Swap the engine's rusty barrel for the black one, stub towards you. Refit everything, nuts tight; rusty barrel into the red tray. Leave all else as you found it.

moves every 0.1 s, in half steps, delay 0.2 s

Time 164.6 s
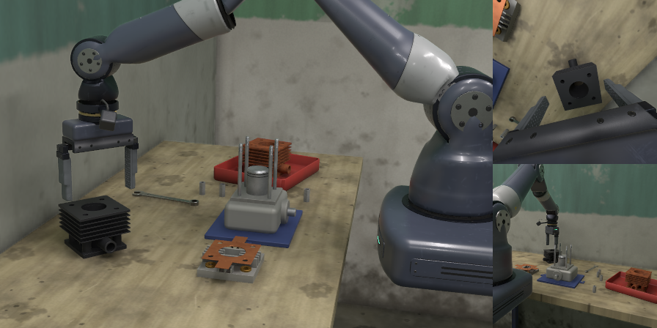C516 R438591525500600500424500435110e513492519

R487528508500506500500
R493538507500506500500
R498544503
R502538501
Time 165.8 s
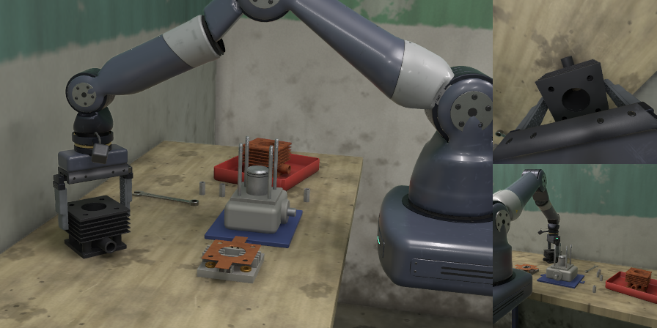C516 R436604527500600500421500438102e507501521

R502498501499500502490
R502498501500500500490
R502498501500500500490
hold
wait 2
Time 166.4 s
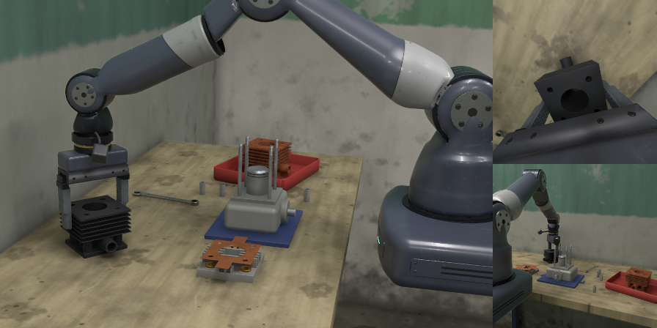C516 R436604527500600500421500438094e507501520

hold
R502486501
R502472501499498502500
R502440501499494502500
R503410502499490502500
R511386505500486500500
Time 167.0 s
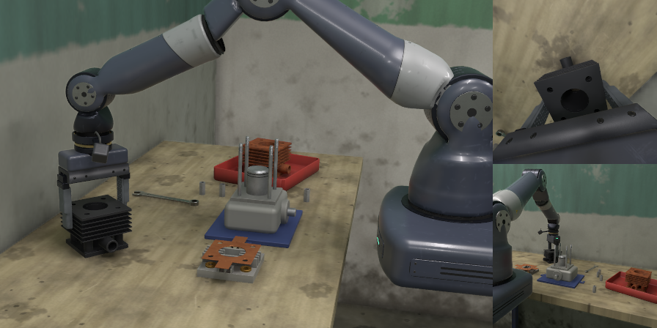C516 R436603527501600500422500438094e508501521

R519380508500482500500
R528384512502480501500
R540394516502480501500
R553402522500478500500
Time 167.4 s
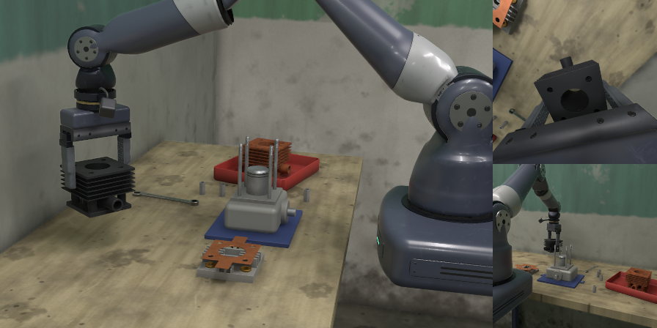C516 R438583528500600500429500430093e515490521

R565410528500476500500
R576426534500478500500
R587438536500478500500
R593454538500478500500
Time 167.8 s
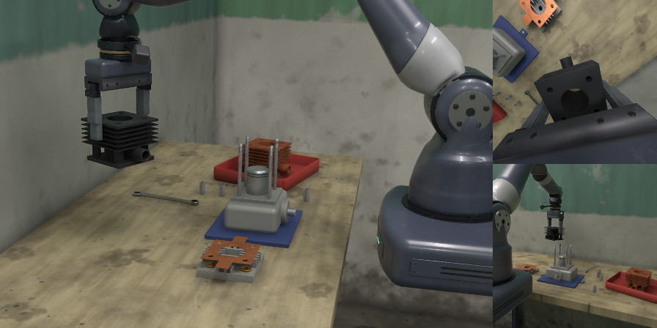C516 R448563532500600500441500419093e527476522

R596466540500480500500
R598478541500482500500
R600486542500484500500
R602490542501484498500
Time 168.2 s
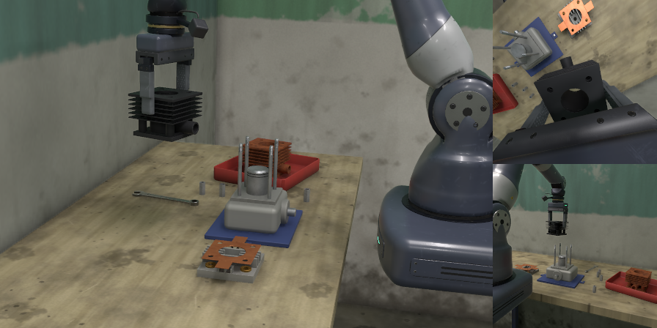C516 R468555540500600500456500410093e545464523

R600490542501484498500
R596492540500486500500
R590494538500488500500
R575500532501488498500
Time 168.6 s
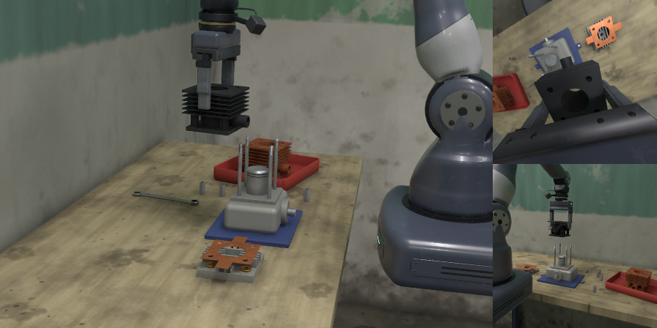C516 R492554550500600500469500405093e564456523

R558504525501488498500
R532508513500492500500
R514508505500494500500
hold
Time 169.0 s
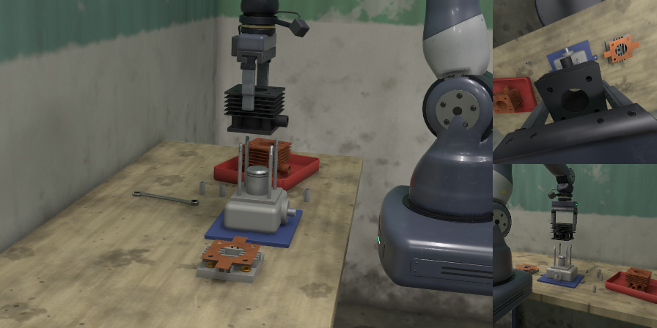C516 R506556556500600500477500403093e571455522

hold
hold
hold
hold
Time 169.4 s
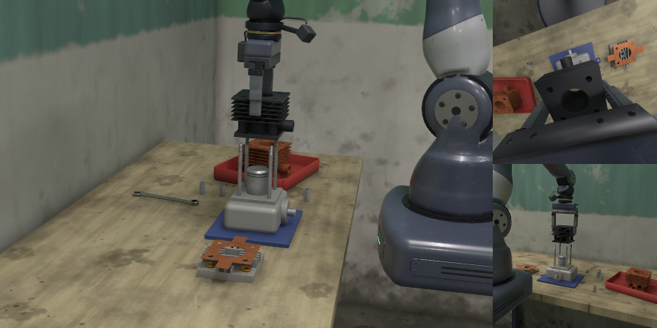C516 R508558557500600500480500402093e571455523

hold
R501492498
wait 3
R502498501
R500504500
R500506500
R500504500
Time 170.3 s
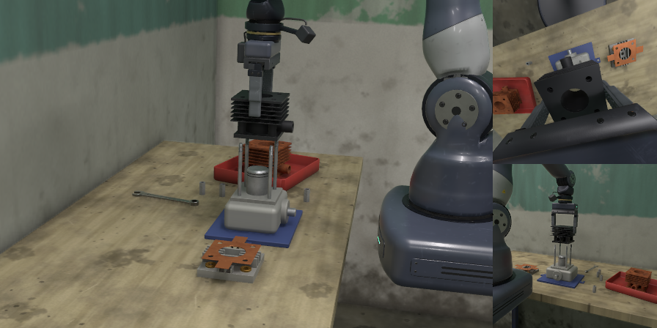C516 R508559557500600500480500402093e570455523

R503502499
R503498499
R503496499
hold
